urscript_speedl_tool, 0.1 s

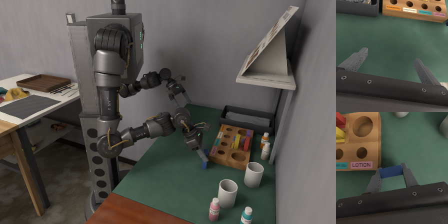R 173 607 774, 53 84 -12, -22 0 -97, 43. L 103 545 1168, 55 75 -36, -54 0 -84, 110. Base. Camera 668, 1 45 89, 100 -1 0

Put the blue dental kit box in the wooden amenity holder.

speedl(in_tool([0.071, 0.000, -0.108, 0.00, 0.00, 0.00]), a=5) # right
rq_move(166) # right
speedl(in_tool([0.000, 0.000, 0.000, 0.00, 0.00, 0.00]), a=5) # left
rq_move(0) # left
set_base([0.000, 0.000, 0.00])
